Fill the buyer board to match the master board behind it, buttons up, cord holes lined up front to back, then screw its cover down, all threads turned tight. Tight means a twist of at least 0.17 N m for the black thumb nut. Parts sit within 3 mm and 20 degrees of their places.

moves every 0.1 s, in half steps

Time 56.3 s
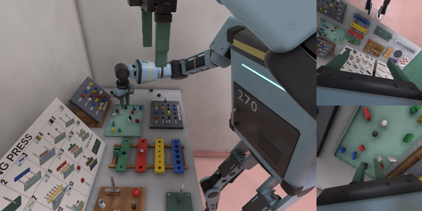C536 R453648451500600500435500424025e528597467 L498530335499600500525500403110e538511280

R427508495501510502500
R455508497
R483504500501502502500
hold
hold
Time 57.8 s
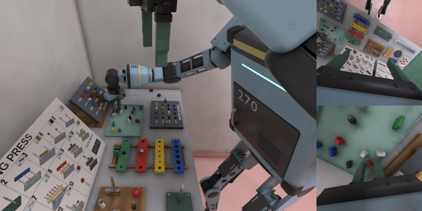C536 R443655450500600500432500427025e520596457 L498530335499600500525501403110e538511280

hold
hold
hold
R500494500
R500462500499492498500
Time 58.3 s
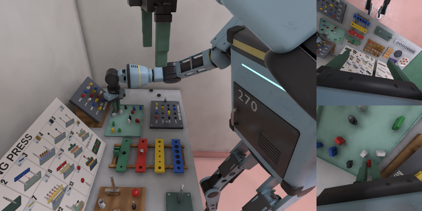C536 R443654450500600500432500427012e520596457 L498530335499600500525501403110e538511280

R504434498497484499500
R529448497497474497500
R556480494496466495500
R571496495494464496500
R579500494494464496500
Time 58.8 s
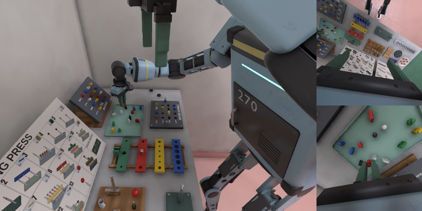C536 R455644449502600497456498410012e527595467 L498530335499600500525501403110e538511280

R583502492494462496500e559496554
R581502493494462496500
R581502493492462497500
R583502492491462495500
R581500493492464497500
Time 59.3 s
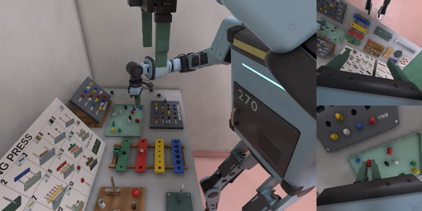C536 R475644448506600494486494401012e543592481 L498530335499600500525501403110e538511280

R581502493492464497500
R581502493490464497500
R581502493491464499500
R581500493491464499500
R579500494491464499500
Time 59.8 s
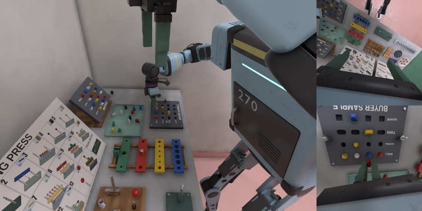C536 R499644446510599489524487404012e557581493 L498530335499600500525501403110e538510280

R571500493491464499500e538458524
R558504494493464499500
R533522497494472500500
R509536501496480500500
R500528500497490499500
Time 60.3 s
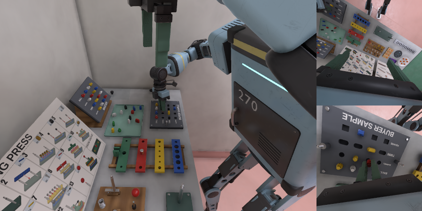C536 R509649446513598486548481415012e563576496 L498530335499600500525501403110e538510280

hold
hold
hold
R501508502500496500500
R499516503498494501500
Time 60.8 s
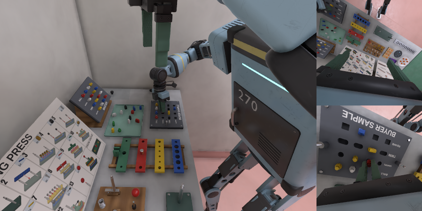C536 R509651446513598486550481416012e563577496 L498530335499600500525501403110e538510280

R497514503
R495508504501500502500
R495504504507500508500
R498506501515500516500
R500508500520500518500
